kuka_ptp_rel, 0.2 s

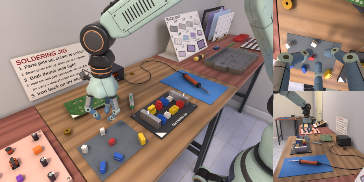R joints -30 18 95 -4 55 146, 428 258 908, 3 6 -100, -41 -91 -7, 28, tips 0 -22 147, 19 11 146, -19 11 146. Torso joints 153. Base. Camera 81 491 1269, 55 -62 -56, -76 -65 -2

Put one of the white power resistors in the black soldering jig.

PTP_REL {A1 -2.15, A2 4.17, A3 -5.42, A4 -2.48, A5 3.90, A6 6.18}
GRIP(28.4)
